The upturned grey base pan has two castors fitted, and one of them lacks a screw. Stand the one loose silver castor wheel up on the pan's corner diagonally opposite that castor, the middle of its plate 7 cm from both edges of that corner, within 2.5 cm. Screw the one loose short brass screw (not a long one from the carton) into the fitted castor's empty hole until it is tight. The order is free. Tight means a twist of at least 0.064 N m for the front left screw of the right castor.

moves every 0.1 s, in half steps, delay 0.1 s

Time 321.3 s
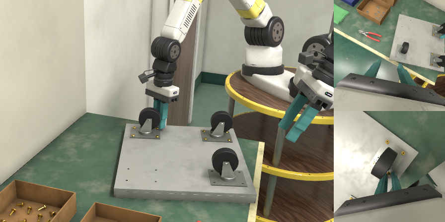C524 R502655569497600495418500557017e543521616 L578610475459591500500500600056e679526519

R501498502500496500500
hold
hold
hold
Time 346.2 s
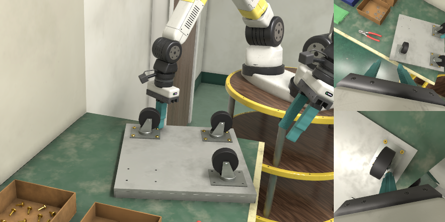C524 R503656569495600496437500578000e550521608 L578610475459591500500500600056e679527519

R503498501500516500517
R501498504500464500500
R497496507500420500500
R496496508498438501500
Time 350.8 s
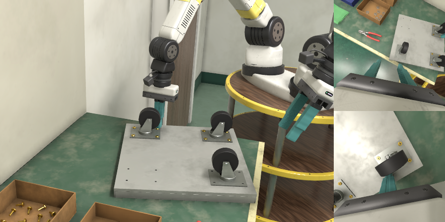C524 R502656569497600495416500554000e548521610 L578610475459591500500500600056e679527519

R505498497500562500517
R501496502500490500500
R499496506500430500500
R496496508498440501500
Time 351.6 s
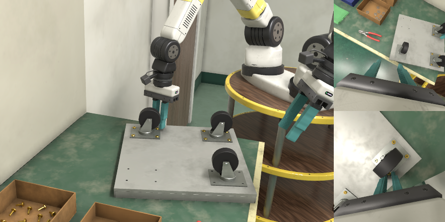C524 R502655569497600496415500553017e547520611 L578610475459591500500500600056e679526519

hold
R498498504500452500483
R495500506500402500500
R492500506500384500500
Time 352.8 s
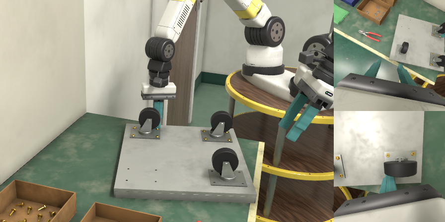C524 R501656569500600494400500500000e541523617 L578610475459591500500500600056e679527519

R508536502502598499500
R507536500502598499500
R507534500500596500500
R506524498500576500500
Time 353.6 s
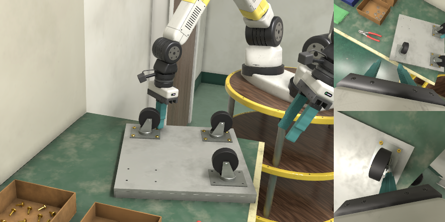C524 R502656569496600497443500582000e552521605 L578610475459591500500500600056e679526519

R497496507498420501500
R497496507498438501500
hold
hold
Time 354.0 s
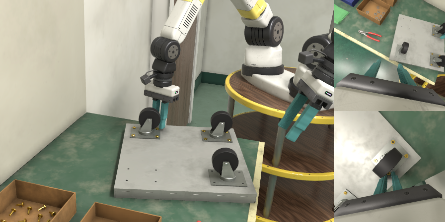C524 R502655569497600495415500553017e548520611 L578610475459591500500500600056e679526519

R499498503500500500500
hold
hold
hold
R498500504500452500483
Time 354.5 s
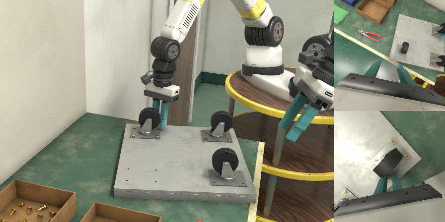C524 R502655569497600496415500553017e548520611 L578610475459591500500500600056e679526519

R495500506500402500500
R490498507500384500500
R492500503500390500500
R496514501500432500500
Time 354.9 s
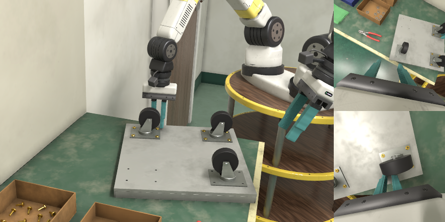C524 R500655570500600495401499487002e539523620 L578610475459591500500500600056e679526519

R498526501
R501532502500504500500
R502536503499518498500
R505538504499548498500
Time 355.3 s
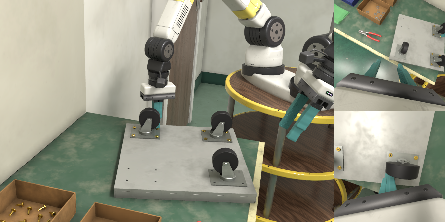C524 R500656570501600495405499469000e537524620 L578610475459591500500500600056e679526519

R507538503500580500500
R508538502503596501500e531508440
R508538502502600499500e533510436
R509538499502600499500e530514438
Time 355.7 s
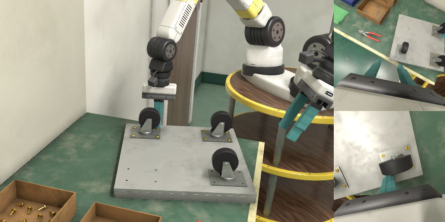C524 R501656570498600494404500526000e545521613 L578610475459591500500500600056e679527519

R511536498502596499500e528518442
R509526496500574500500
R508514494500552500500
R508504494499536498500
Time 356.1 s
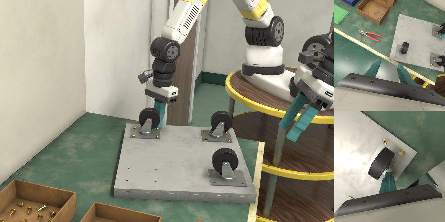C524 R502656570495600497435500576000e551521606 L578610475459591500500500600056e679527519

R507498495499516498517
R503496501498464501500
R499496506498420501500
R497496507498438501500
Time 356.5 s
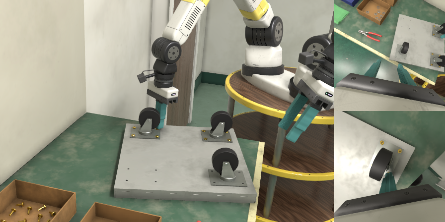C524 R502655569496600496427500569000e549520609 L578610475459591500500500600056e679526519

hold
R503498501500496500500
hold
hold
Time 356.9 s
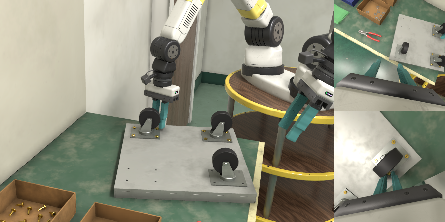C524 R502655569497600495415500553017e548520610 L578610475459591500500500600056e679526519

hold
R498498504500452500483
R493498505500402500500
R490500507500384500500
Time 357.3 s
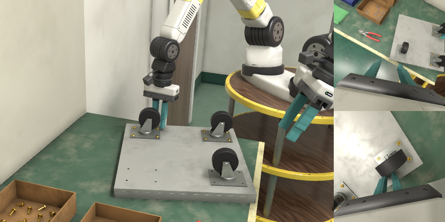C524 R501655570499600495402500520017e544521615 L578610475459591500500500600056e679526519

R492502503500392500500
R496512501500432500500
R500526500
R501532502500502500500
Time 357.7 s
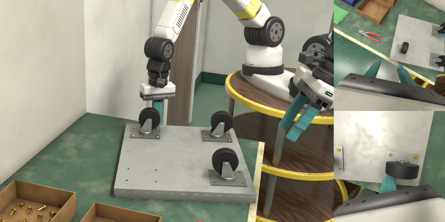C524 R500656570501600495405500468000e538524620 L578610475459591500500500600056e679526519

R502536503499518498500
R505538504500550500500
R507538503500582500500
R510538500502596499500e528508442
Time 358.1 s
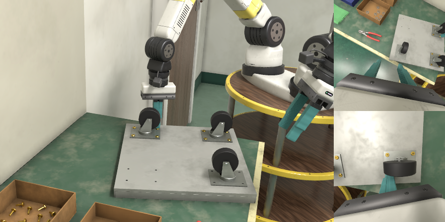C524 R500656570500600494400500500000e540523618 L578610475459591500500500600056e679527519

R512538499502598499500e532510437
R513538498500598500500
R514536495500596500500
R513526494501576497500
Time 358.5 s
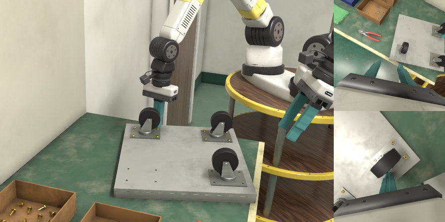C524 R501656570496600495419500558000e547521611 L578610475459591500500500600056e679527519

R513514494499552498500
R512504492499534498500
R510498493499516498517
R504496499498464501500
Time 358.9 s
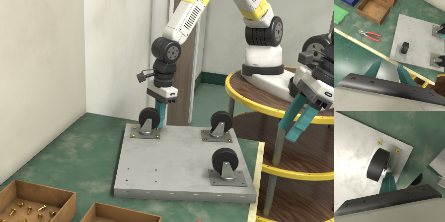C524 R502656569496600497443500582000e552521605 L578611475459591500500500600056e679526519

R497496507498420501500
R496496508500438500500
R498498504500478500500
R503498501 L503498501
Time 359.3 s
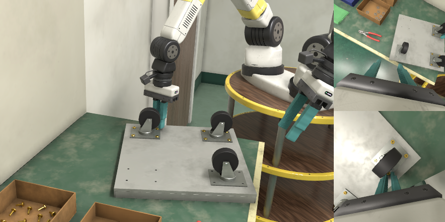C524 R502655569497600496416500554017e548520610 L578610475459591500500500600056e679526519

hold
hold
hold
R501488504
R502472506500498500500 L501498504
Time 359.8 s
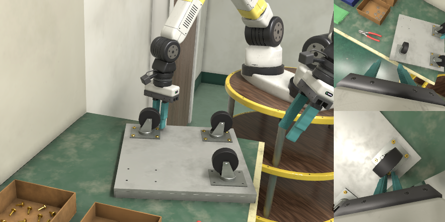C524 R502654570497600496416500554017e549520610 L578610475459591500500500600056e679526519

R505450511
R510430515500496500500
R511416519
R513412523499496498533 L501498502
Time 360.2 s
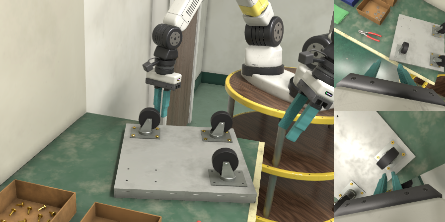C524 R504640572497600495414500552017e554511617 L578610475459591500500500600056e679526520

R512418521
R508430519500498500500
R506452513
R506472508500498500500
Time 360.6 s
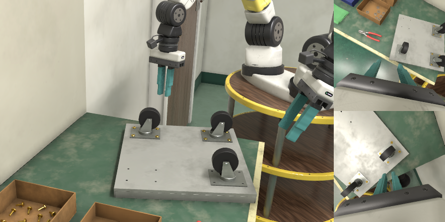C524 R506625576497600495413500550029e560504625 L578610475459591500500500600056e679526519

R502488506
R501496504
hold
hold
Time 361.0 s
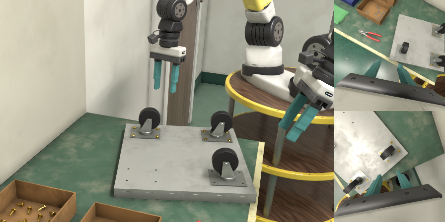C524 R506624576497600495413500549050e561503626 L578610475459591500500500600056e679526519

hold
hold
hold
hold
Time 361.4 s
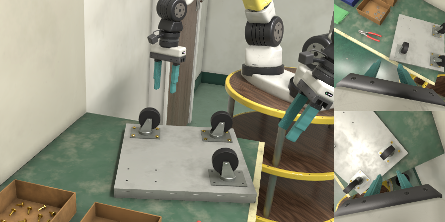C524 R506624576497600495413500550050e561503626 L578610475459591500500500600056e679526519

hold
hold
hold
hold
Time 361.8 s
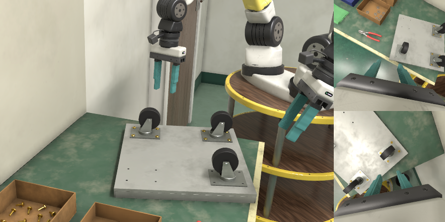C524 R506624576497600495413500550050e561503626 L578610475459591500500500600056e679526519

done
